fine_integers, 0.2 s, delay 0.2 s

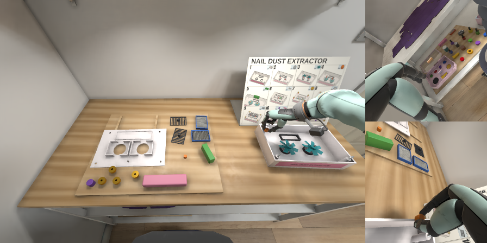R 510 -335 887, 0 1 -100, 65 76 0, 3, tips 13 28 104, 14 49 105, 5 38 53. L 70 331 469, 0 0 -100, -100 0 0, 81, tips 13 10 103, 18 -89 104, 3 -89 105. Base. Head 0 38. Camera 173 -1 1312, 66 0 -75, 0 -100 0
51004,-33534,88674,-10810,-29426,-101,302,1257,2765,10420,1357,4886,10532,531,3769,5321,6982,33104,46933,-22208,22221,61,8060,1271,1029,10332,1783,-8899,10427,339,-8949,10526,0,0,0,2,6621

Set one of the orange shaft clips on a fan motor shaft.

48424,-42251,89352,-15277,-27401,-28,0,1373,3930,10035,1511,3834,10118,530,3767,5306,7000,33114,46923,-22215,22224,70,8060,1269,1025,10334,1784,-8896,10429,338,-8945,10527,-5,19,-2,-5,6620
